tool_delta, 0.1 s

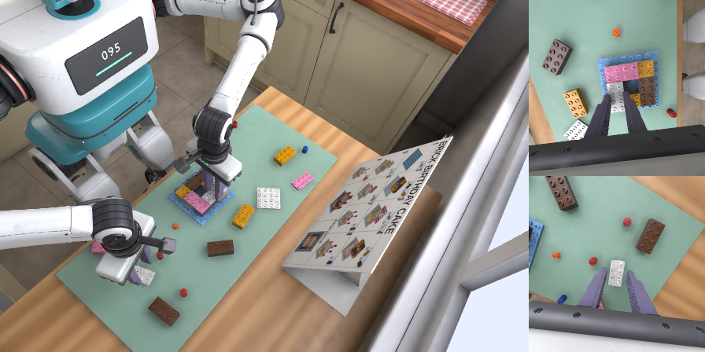R -181 808 245, 0 100 0, -32 0 -95, 40. L -35 810 460, 0 100 0, -78 0 62, 24. Base. Camera 866, 10 84 53, 99 -12 0

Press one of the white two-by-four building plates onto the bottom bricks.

R500500500 L500500514500500500476 B500500500
